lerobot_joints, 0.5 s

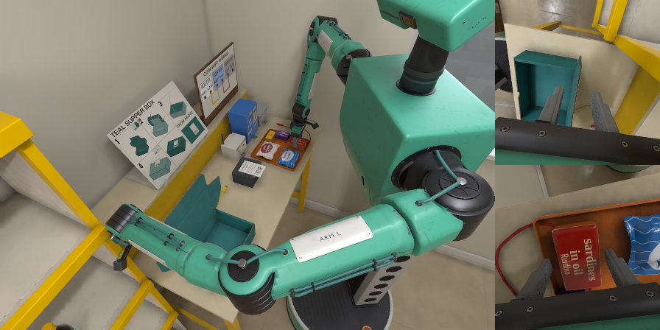R joints 53 90 -131 99 49 -14 73, 159 -611 882, 2 0 -100, 51 86 1, 77. L joints 81 15 -95 50 96 -78 -85, 754 108 1134, -6 -11 -99, 87 -49 0, 40. Torso joints 914. Base. Camera 446 530 1931, 0 -69 -73, -100 7 -6
{"right_j1.pos": 52.7, "right_j2.pos": 89.6, "right_j3.pos": -130.8, "right_j4.pos": 99.1, "right_j5.pos": 49.0, "right_j6.pos": -14.3, "right_j7.pos": 72.9, "right_grip.pos": 70, "left_j1.pos": 81.4, "left_j2.pos": 14.6, "left_j3.pos": -95.0, "left_j4.pos": 50.1, "left_j5.pos": 95.7, "left_j6.pos": -78.0, "left_j7.pos": -85.1, "left_grip.pos": 36, "t1.pos": 913.6, "forward.pos": 0.0, "left.pos": 0.0, "turn_left.pos": 0.0}

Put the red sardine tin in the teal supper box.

{"right_j1.pos": 52.6, "right_j2.pos": 89.4, "right_j3.pos": -130.7, "right_j4.pos": 99.1, "right_j5.pos": 48.6, "right_j6.pos": -14.4, "right_j7.pos": 73.4, "right_grip.pos": 70, "left_j1.pos": 81.4, "left_j2.pos": 14.5, "left_j3.pos": -95.0, "left_j4.pos": 50.1, "left_j5.pos": 95.7, "left_j6.pos": -78.0, "left_j7.pos": -85.1, "left_grip.pos": 36, "t1.pos": 913.6, "forward.pos": -0.1, "left.pos": 0.0, "turn_left.pos": 0.0}
